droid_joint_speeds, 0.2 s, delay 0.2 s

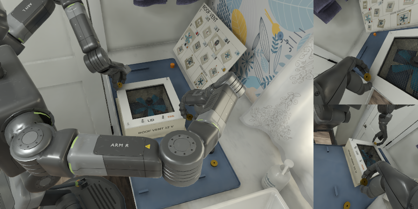R joints 96 46 -100 70 133 -83 -89, 496 -250 131, 1 0 -100, -31 95 0, 18, tips 15 28 124, 23 61 126, 6 61 125, -10 42 56, -22 42 51. L joints 118 14 -120 122 76 -85 140, 386 70 114, 0 0 -100, -83 -56 0, 30, tips 15 -24 125, 24 -69 125, 7 -69 125, -10 -40 66, -22 -39 59. Torso joints 347. Base. Camera 38 -630 822, 42 53 -74, 80 -61 2

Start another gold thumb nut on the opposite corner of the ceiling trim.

[-0.02, -0.21, -0.11, -0.14, 0.05, -0.08, -0.30, 0.97, 0.000, 0.000, 0.000, 0.000, 0.000, 0.000, 0.000, 0.000, 0.000, 0.000, 0.000, 0.000, 0.000, 0.000, 0.000, -0.01, -0.01, -0.01, 0.00, -0.01, 0.00, 0.01, 0.68, 0.000, 0.000, 0.000, 0.000, 0.000, 0.000, 0.000, 0.000, 0.000, 0.000, 0.000, 0.000, 0.000, 0.000, 0.000, 0.006, 0.000, 0.000, 0.00]
